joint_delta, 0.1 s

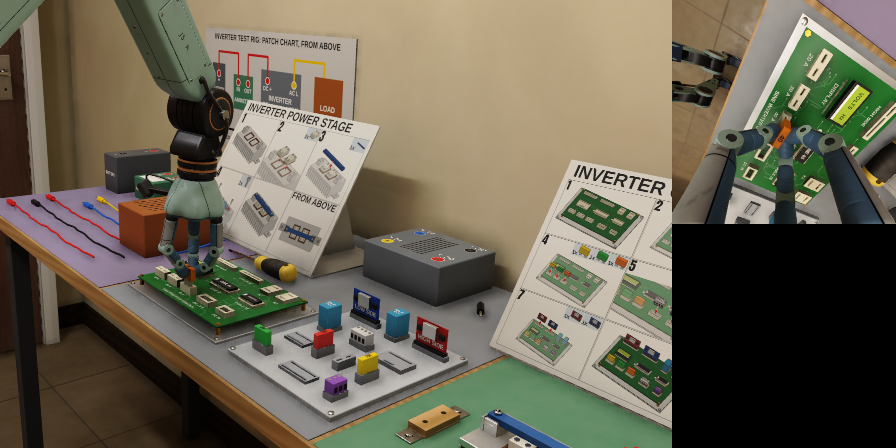R joints -20 33 104 1 37 19, 434 179 59, -5 4 -100, 100 0 -5, 3, tips 0 -13 146, 5 6 144, -6 6 145. Torso joints 268. Base. Camera -107 -766 451, 64 72 -28, 75 -65 5

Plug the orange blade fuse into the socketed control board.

R500508499500494500530t500531477i469478466m533478465 B500500500
